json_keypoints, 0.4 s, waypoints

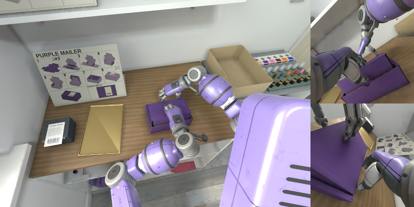R 678 -38 863, 17 0 -98, 6 100 1, 63, tips 15 8 125, 21 86 125, 4 86 125, -12 86 122. L 545 -11 908, 50 1 -87, -87 -1 -50, 34, tips 15 -23 124, 21 -71 125, 4 -73 126, -13 -71 121. Base. Camera 198 154 1548, 56 -13 -82, -22 -98 0
{"right": {"points": [657.1, -37.2, 980.8, 675.3, -78.9, 862.4, 680.5, 3.6, 862.9], "thumb": [14.7, 8.0, 124.7], "index": [21.4, 85.6, 125.4], "middle": [3.8, 85.7, 125.4], "ring": [-12.2, 86.3, 121.6]}, "left": {"points": [485.4, -11.6, 1012.1, 521.7, -11.1, 894.6, 568.8, -10.6, 921.7], "thumb": [15.1, -22.7, 124.4], "index": [21.2, -71.4, 125.4], "middle": [4.3, -72.6, 125.6], "ring": [-12.7, -70.5, 121.3]}, "base": [0.0, 0.0, 0.000]}

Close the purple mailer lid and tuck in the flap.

{"right": {"points": [657.9, -36.2, 980.8, 675.3, -77.9, 862.3, 681.7, 4.2, 862.9], "thumb": [15.1, 8.4, 123.8], "index": [21.5, 85.4, 125.5], "middle": [3.9, 85.5, 125.2], "ring": [-12.2, 86.5, 121.6]}, "left": {"points": [480.9, -16.6, 1012.6, 510.0, -16.1, 891.1, 570.1, -15.5, 925.2], "thumb": [14.9, -14.5, 124.3], "index": [20.7, -81.4, 125.1], "middle": [4.3, -79.3, 124.5], "ring": [-12.7, -80.4, 121.3]}, "base": [0.5, -0.9, 0.001]}
